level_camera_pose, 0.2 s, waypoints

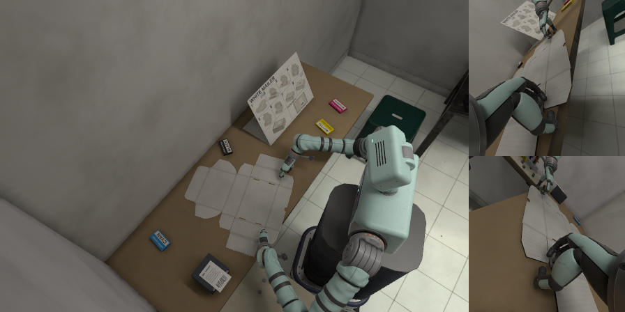R 164 1543 811, -9 99 -9, -74 -13 -66, 13, tips 14 21 90, 14 58 92, 5 37 63. L 43 1544 468, -2 99 12, 15 12 -98, 13, tips 14 -21 90, 14 -58 91, 5 -37 63. Base. Camera 1542, -5 86 52, 100 6 0
R541886453491599491426487434013t500500500i500500500m500500500 L511886367498599512515512402013t500500500i500500500m500500500 B500500500

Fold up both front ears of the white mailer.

R540886451491599491426487434014t500500501i500500499 L511886369498599512515512402014t501501502i500501501
